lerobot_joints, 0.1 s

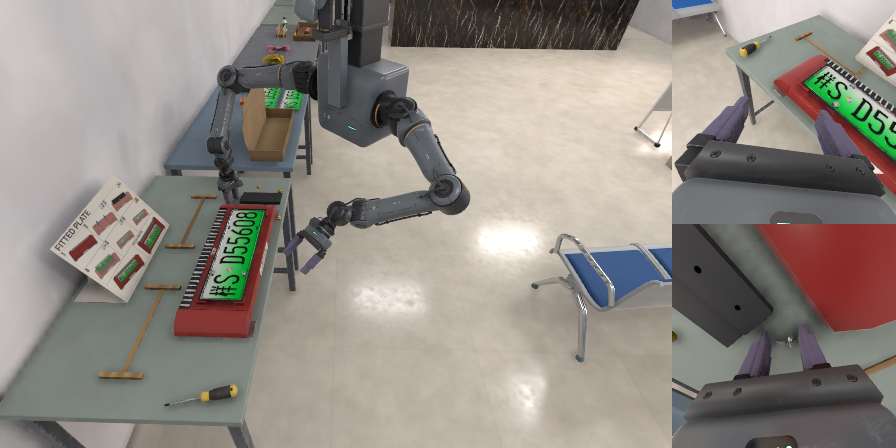R joints 82 62 -129 96 -45 -8 -164, 380 -422 10, 0 -1 -100, 96 28 0, 39. L joints 63 66 -106 124 17 -52 -101, 515 238 196, 84 -9 -53, -10 -99 1, 94. Torso joints 547. Base. Camera 1020 943 1100, -53 -54 -66, -72 69 1
{"right_j1.pos": 81.9, "right_j2.pos": 61.8, "right_j3.pos": -128.9, "right_j4.pos": 96.0, "right_j5.pos": -44.6, "right_j6.pos": -8.4, "right_j7.pos": -163.8, "right_grip.pos": 42, "left_j1.pos": 62.8, "left_j2.pos": 65.5, "left_j3.pos": -106.3, "left_j4.pos": 124.1, "left_j5.pos": 17.4, "left_j6.pos": -52.5, "left_j7.pos": -100.8, "left_grip.pos": 100, "t1.pos": 546.6, "forward.pos": 0.0, "left.pos": 0.0, "turn_left.pos": 0.0}

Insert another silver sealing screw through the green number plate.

{"right_j1.pos": 82.3, "right_j2.pos": 62.2, "right_j3.pos": -128.7, "right_j4.pos": 96.5, "right_j5.pos": -45.1, "right_j6.pos": -8.5, "right_j7.pos": -163.5, "right_grip.pos": 42, "left_j1.pos": 62.8, "left_j2.pos": 65.5, "left_j3.pos": -106.3, "left_j4.pos": 124.1, "left_j5.pos": 17.4, "left_j6.pos": -52.5, "left_j7.pos": -100.8, "left_grip.pos": 100, "t1.pos": 546.6, "forward.pos": 0.0, "left.pos": 0.0, "turn_left.pos": 0.0}
